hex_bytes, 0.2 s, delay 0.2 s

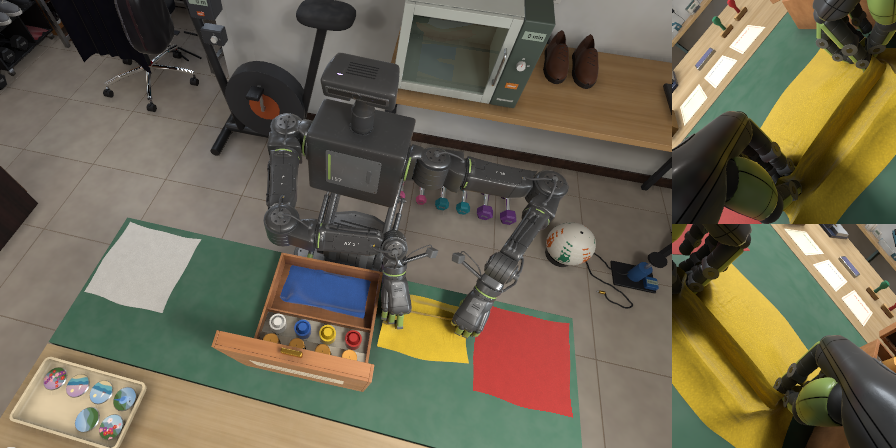R 189 1088 404, 0 100 -2, 12 -2 -99, 0, tips 7 55 119, 22 51 126, 4 76 124, -13 61 122, -28 62 110. L 348 1088 366, -1 100 -2, 58 2 82, 0, tips 16 -32 123, 21 -45 124, 4 -44 124, -13 -47 122, -28 -49 109. Base. Camera 1864, 1 84 54, 100 -1 0

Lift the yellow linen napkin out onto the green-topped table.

80B8027F17FB7F4801FFF7FA81180D8008008008008008007FF7F38027FF7F48008087FF7F9800800800FFF800800800800800800800800800800800800800800800800800800
